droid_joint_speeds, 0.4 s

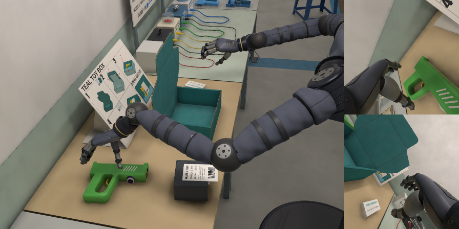R joints 44 60 -61 106 6 -17 41, 631 -221 156, 68 9 -73, 55 60 58, 70, tips 15 5 124, 21 89 126, 4 90 125, -12 90 122, -28 92 108. L joints 52 42 -39 65 20 -66 22, 692 499 114, -1 37 -93, -96 -26 -10, 96, tips 15 12 123, 21 -106 124, 4 -106 125, -13 -107 122, -28 -104 102. Torso joints 702. Base. Camera 0 1152 966, 43 -68 -59, -87 -49 -6

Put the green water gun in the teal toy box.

[0.89, -0.08, -1.07, -0.30, 0.49, 0.36, -0.62, 0.27, 0.000, 0.000, 0.000, 0.000, 0.000, 0.000, 0.000, 0.000, 0.000, 0.000, 0.000, 0.000, 0.000, 0.000, 0.000, 0.16, -0.11, -0.06, -0.32, -0.03, 0.01, -0.17, 0.00, 0.000, 0.000, 0.000, 0.000, 0.000, 0.000, 0.000, 0.000, 0.000, 0.000, 0.000, 0.000, 0.000, 0.000, 0.000, 0.000, 0.000, 0.000, 0.000]
